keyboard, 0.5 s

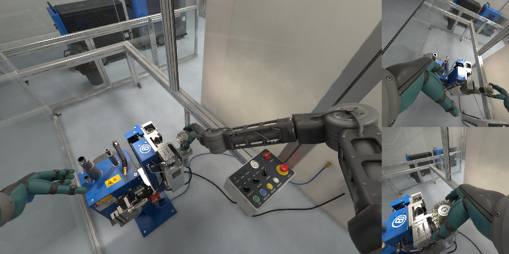R -29 638 469, -62 78 6, 11 1 99, 96, tips 16 -9 124, 21 103 125, 4 103 125, -12 103 122. L -301 430 178, 67 64 38, 72 -42 -56, 96, tips 15 12 123, 21 -106 124, 4 -106 125, -13 -107 122. Base. Head -36 50. Camera 820, 0 76 64, 100 0 0

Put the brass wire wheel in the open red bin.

R> r3 w2 x40 thumb -1 20 0 index 0 -19 0 middle 0 -20 0 ring 0 -20 0
